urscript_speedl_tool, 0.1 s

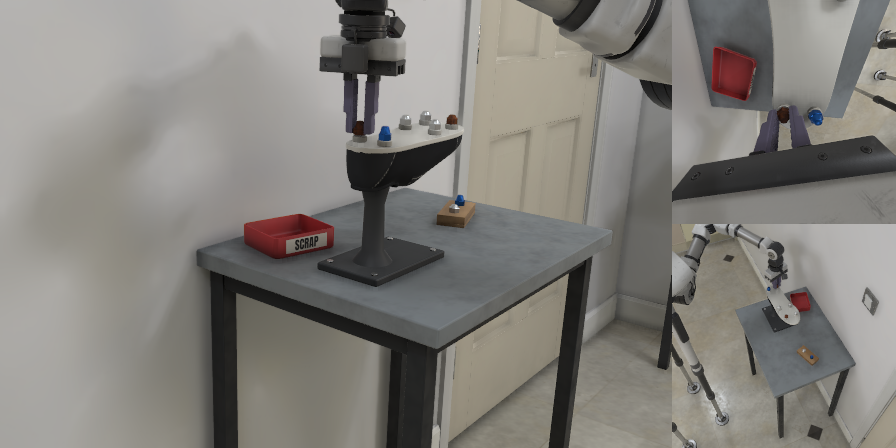R 39 178 1101, 0 100 1, 94 1 -35, 16. Base. Camera 392, 1 28 96, 100 -3 0

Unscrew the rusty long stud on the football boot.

speedl(in_tool([0.000, 0.000, 0.000, 0.00, 0.00, 0.20]), a=5)
rq_move(184)
set_base([0.000, 0.000, 0.00])
